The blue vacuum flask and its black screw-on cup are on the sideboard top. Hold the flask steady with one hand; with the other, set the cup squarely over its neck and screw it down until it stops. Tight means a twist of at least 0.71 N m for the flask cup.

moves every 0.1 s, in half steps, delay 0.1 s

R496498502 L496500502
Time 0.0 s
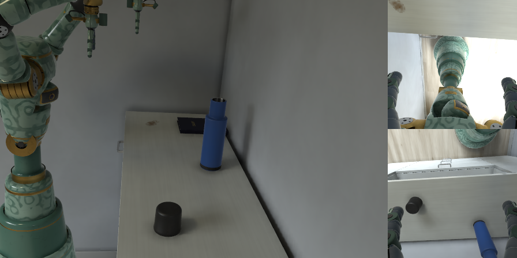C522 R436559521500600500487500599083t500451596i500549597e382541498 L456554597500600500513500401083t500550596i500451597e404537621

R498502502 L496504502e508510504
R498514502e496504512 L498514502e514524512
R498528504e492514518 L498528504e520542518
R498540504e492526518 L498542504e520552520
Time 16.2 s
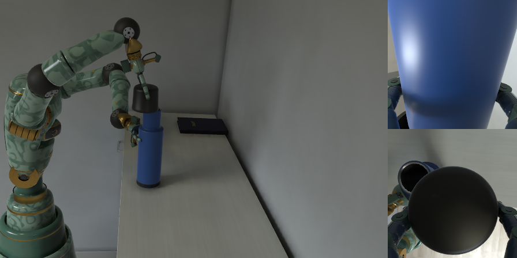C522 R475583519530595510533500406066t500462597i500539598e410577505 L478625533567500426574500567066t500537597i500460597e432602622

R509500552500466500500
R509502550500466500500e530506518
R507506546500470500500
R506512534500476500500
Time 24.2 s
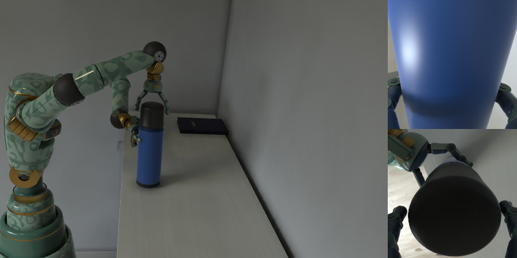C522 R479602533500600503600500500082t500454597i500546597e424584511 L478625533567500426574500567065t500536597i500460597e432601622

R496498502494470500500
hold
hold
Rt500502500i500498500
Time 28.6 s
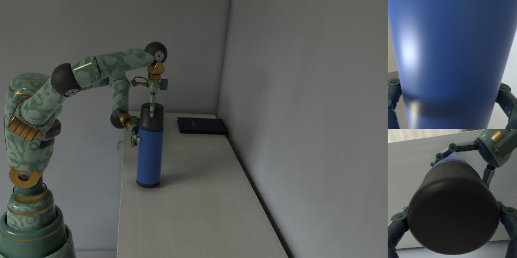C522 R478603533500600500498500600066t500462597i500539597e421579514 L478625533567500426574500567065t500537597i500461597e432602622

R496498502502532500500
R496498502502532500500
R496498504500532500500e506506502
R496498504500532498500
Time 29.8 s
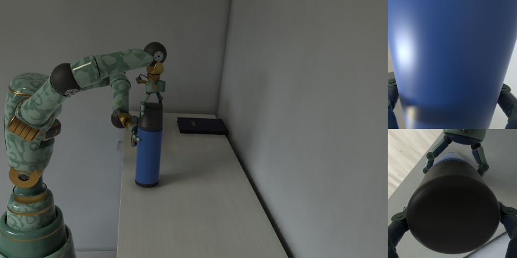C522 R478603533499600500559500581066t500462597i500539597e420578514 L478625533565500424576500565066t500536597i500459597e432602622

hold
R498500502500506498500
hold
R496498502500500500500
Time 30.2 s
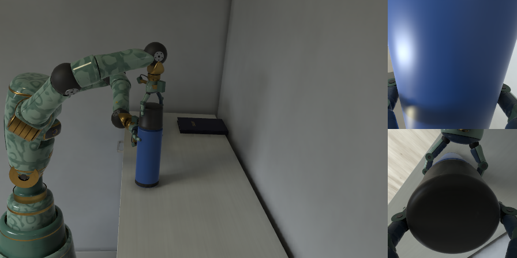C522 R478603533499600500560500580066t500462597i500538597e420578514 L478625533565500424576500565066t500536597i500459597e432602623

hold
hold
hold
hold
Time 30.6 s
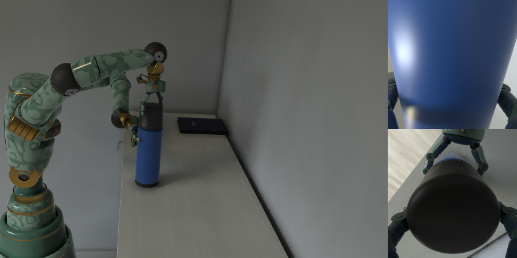C522 R478603533499600500558500581066t500462597i500539597e420578514 L478625533565500424576500565066t500536597i500459597e432602622

R496498502500500500500
hold
hold
hold
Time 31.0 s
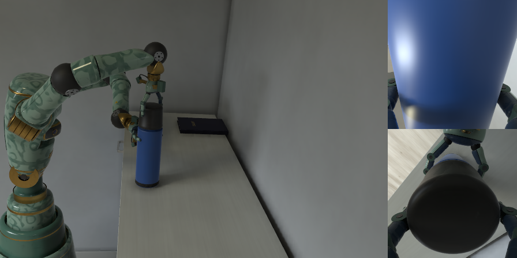C522 R478603533499600501557500583066t500462597i500539597e420578514 L478625533566500425575500566065t500536597i500459597e432602622

R498498502t500521499i500467496
R500500502498502498500t500504501i500494501
Rt500498500i500502500
R498498502500500498500t500497500i500504500
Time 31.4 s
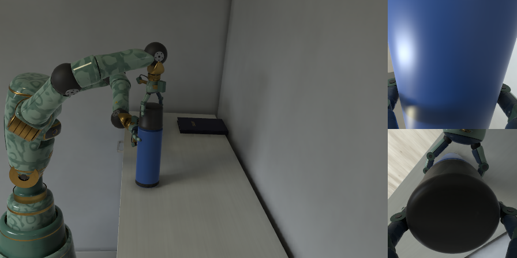C522 R478603533499600500556501583069t500460597i500540597e420578514 L478625533566500425575500566065t500536597i500460597e432602622

R496498502500498498500t500493500i500507500
R496496502500496498500t500491500i500508500
R496488504500498496500
R496474504498500490500e502500502
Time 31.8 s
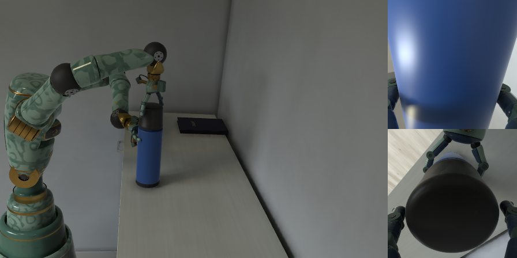C522 R478602533501600500555499584083t500451596i500549597e420578514 L478625533567500426574500567065t500536597i500460597e432602622

R492460504496500482500
R488452500496500476500 L496496502
R480450492496500474500 L496486502
R472454482496500472500 L498476504
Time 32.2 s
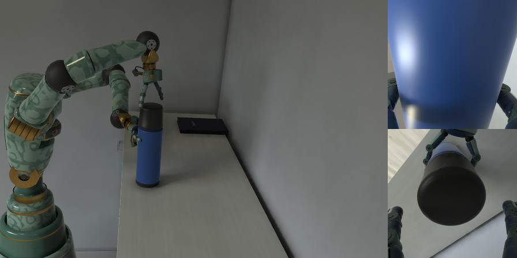C522 R477593532516599498554493584083t500450596i500549597e415575512 L478624533567500426574500567065t500536597i500460597e432601622

R460462463498500474500 L504474508500498500500
R453472451498500480500 L512482514500496500500
R453480445498500486500 L526488520500494500500
R461486449498500490500 L536490530498492500500
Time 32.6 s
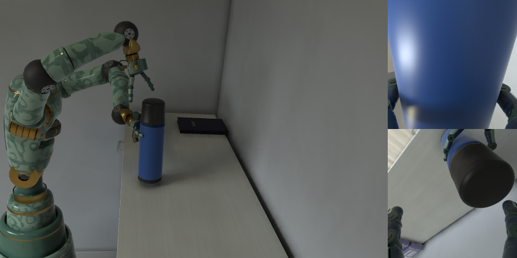C522 R469587522532595497552486584083t500450596i500549597e403576502 L481621535569501427573500569065t500536597i500460597e431599623

R470492462498500494500 L548488539498490500500
R480496478 L555488545500488500500
R488498492500500498500 L563490549500486498500e502506508
R494498498 L563492549500486498500
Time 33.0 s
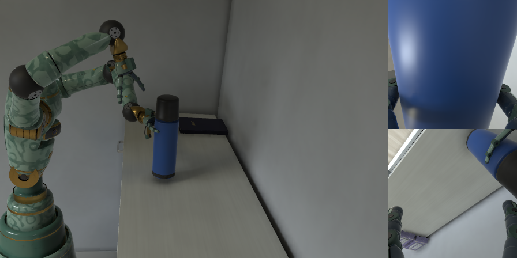C522 R465586516535594496552484584083t500450596i500549597e399578497 L494620544575500434566500575065t500536597i500460597e432601626

L563492549500486500500
L563494551500486500500
L565498553500486500500
L565498551500486500500
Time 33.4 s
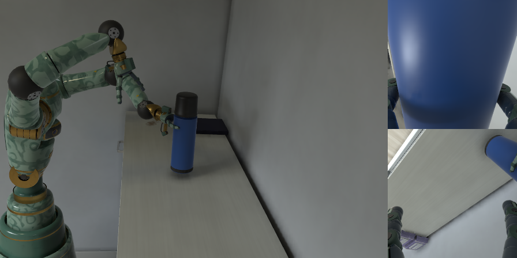C522 R465586516535594496552484584083t500450596i500549597e399578497 L508619555581500441559500581065t500536597i500460597e433605627

L563500549500484500500
L561502549500486500500
L555502545498488500500
L548504539498488500500
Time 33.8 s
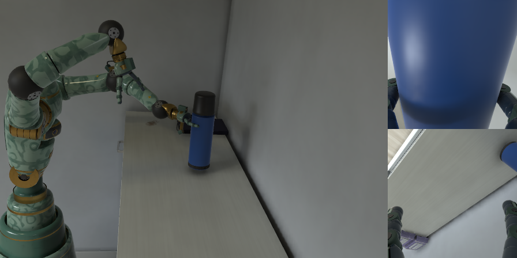C522 R465586516535594496552484584083t500450596i500549597e399578497 L522621565587500450550500587065t500536597i500460597e435611625

L538504532500490500500
L528504524500494500500
L516500518500496500500
L508500512500496500500
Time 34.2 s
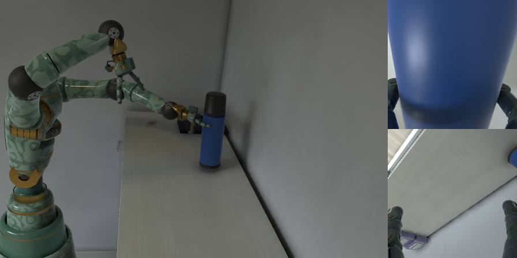C522 R465586516535594496552484584083t500450596i500549597e399578497 L530622570589500454546500589065t500536597i500460597e436617621

L500504508
L496508504
L494506502
L492504502
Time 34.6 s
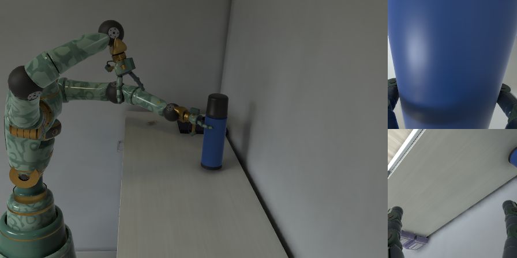C522 R465586516535594496552484584083t500450596i500549597e399578497 L531624570590501455545500590065t500536597i500460597e436619620

hold
hold
hold
L494496502
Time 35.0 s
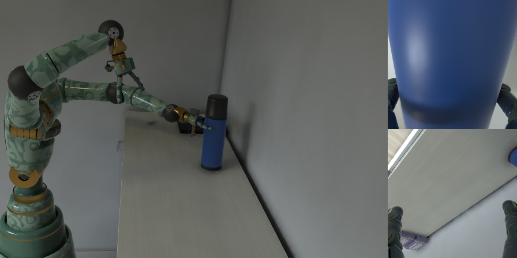C522 R465586516535594496552484584083t500450596i500549597e399578497 L531625570590500456544500590065t500536597i500460597e436619620

hold
hold
hold
L494498504t500471495i500546490
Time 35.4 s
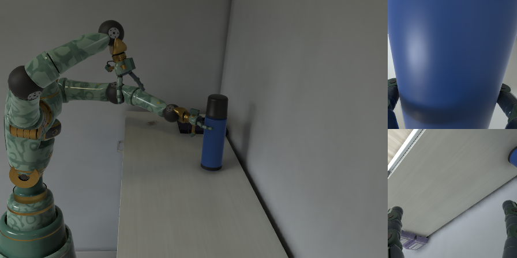C522 R465586516535594496552484584083t500450596i500549597e399578497 L531625570590500456544500590065t500536597i500460597e436619620

Lt500487500i500521501
Lt500501500i500499500
Lt500503500i500498500
Lt500504500i500496500
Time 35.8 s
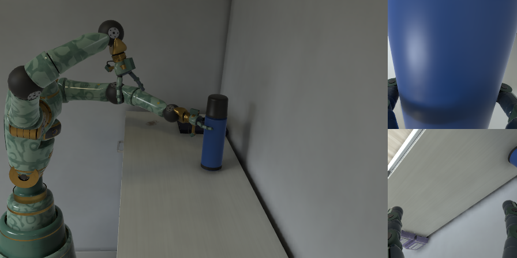C522 R465586516535594496552484584083t500450596i500549597e399578497 L531625571590500456544500590070t500538597i500457597e436619620

Lt500512499i500493500
hold
Lt500507500i500497500
Lt500502500
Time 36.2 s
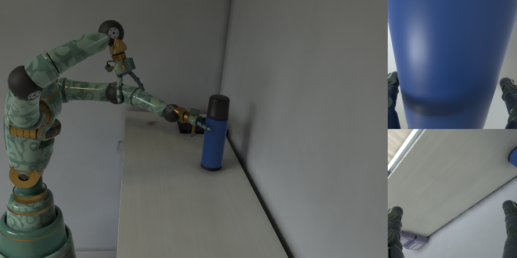C522 R465586516535594496552484584083t500450596i500549597e399578497 L531625571590500456544500590083t500550596i500450597e436619620

hold
hold
L482498506
L468498514
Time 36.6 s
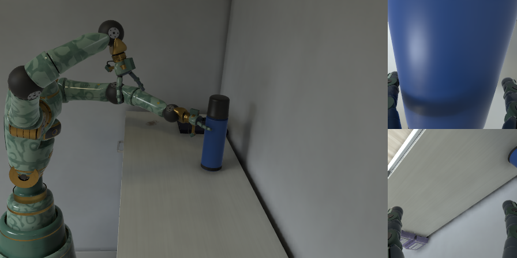C522 R465586516535594496552484584083t500450596i500549597e399578497 L530625571590500455545500590083t500550596i500450597e436618622

L448498527500500498500
L430498537
L421498541
L424500537
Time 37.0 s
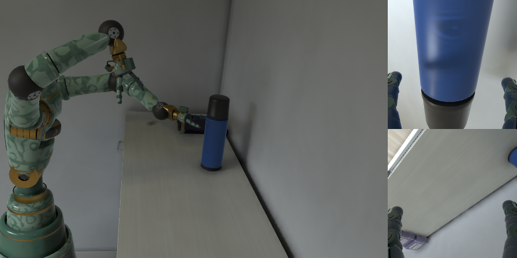C522 R465586516535594496552484584083t500450596i500549597e399578497 L517625578590500456544500590083t500550596i500450597e433610639

L440500527
L460498519e488484528
L478498510
hold
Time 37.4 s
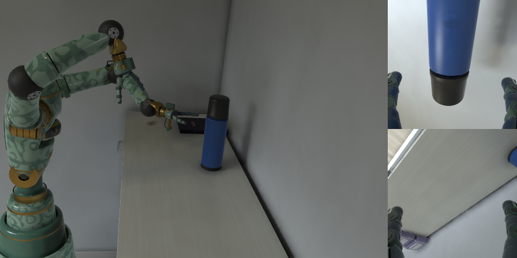C522 R465586516535594496552484584083t500450596i500549597e399578497 L508625582590500456544500590083t500550596i500450597e430606647

hold
hold
hold
hold
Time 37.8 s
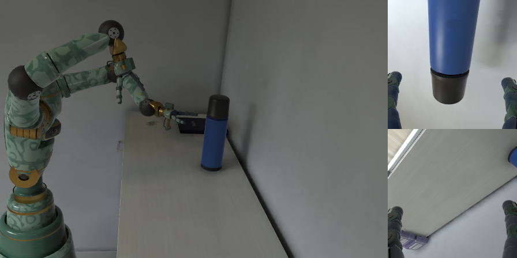C522 R465586516535594496552484584083t500450596i500549597e399578497 L508625582590500456544500590083t500550596i500450597e430606647

hold
hold
hold
hold
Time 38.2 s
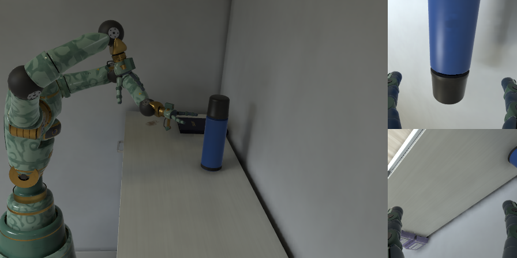C522 R465586516535594496552484584083t500450596i500549597e399578497 L508625582590500455545500590083t500550596i500450597e430606647

hold
hold
hold
hold
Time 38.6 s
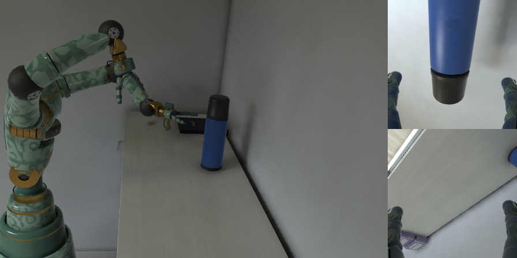C522 R465586516535594496552484584083t500450596i500549597e399578497 L508625582590500455545500590083t500550596i500450597e430606647

hold
hold
hold
hold
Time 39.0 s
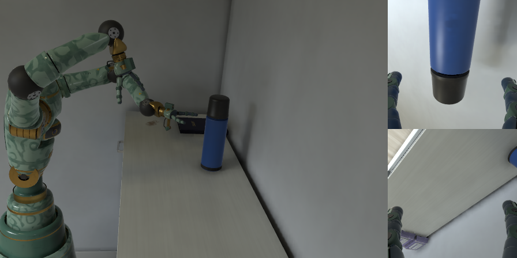C522 R465586516535594496552484584083t500450596i500549597e399578497 L508625582590500455545500590083t500550596i500450597e430606647

done
